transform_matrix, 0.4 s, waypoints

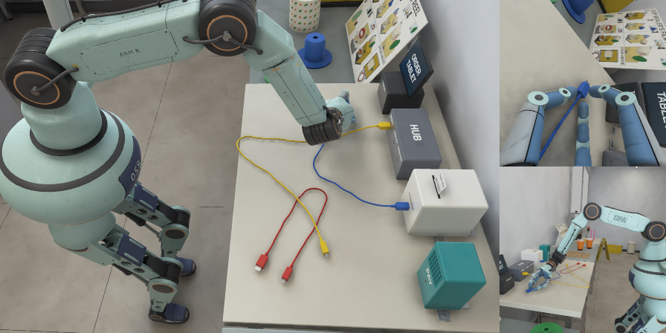R 614 242 19, 33 81 -49, 89 -10 44, 23, tips 0 -19 146, 17 10 147, -17 10 146. Base. Camera 434 -619 812, -7 63 -78, 100 5 -5
matrix: -0.300 0.894 0.332 0.614 0.584 -0.103 0.805 0.242 0.754 0.436 -0.491 0.019; gripper: 0.023; thumb: 0.000 -0.019 0.146; index: 0.017 0.010 0.147; middle: -0.017 0.010 0.146
base: 0.000 0.000 0.000

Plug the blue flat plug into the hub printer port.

matrix: -0.298 0.895 0.332 0.614 0.586 -0.103 0.804 0.242 0.753 0.434 -0.494 0.017; gripper: 0.012; thumb: 0.000 -0.015 0.147; index: 0.012 0.007 0.147; middle: -0.012 0.007 0.147
